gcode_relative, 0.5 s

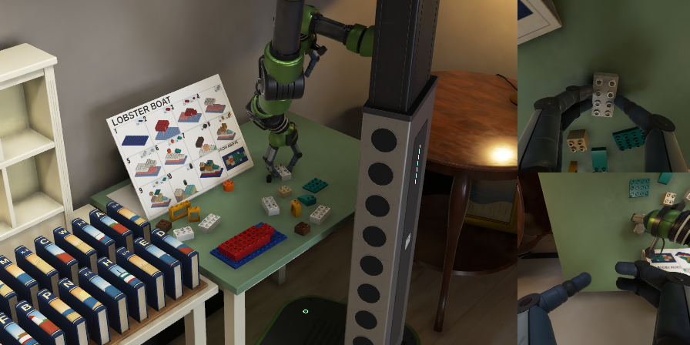R 261 -306 995, 0 0 -100, 26 97 0, 30, tips 0 -24 130, 12 23 131, -12 23 131. L 254 -152 764, 0 0 -100, -66 -75 0, 27, tips 0 23 145, 12 -22 146, -12 -22 146. Base. Camera -534 1718 1967, 36 -78 -51, -91 -42 1

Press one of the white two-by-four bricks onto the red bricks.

T1 G91 G1 X0.0 Y0.0 Z0.0 A0.0 B0.0 C0.0 S30.3
T2 G91 G1 X-11.9 Y63.0 Z38.5 A-0.4 B0.5 C-11.9 S12.5
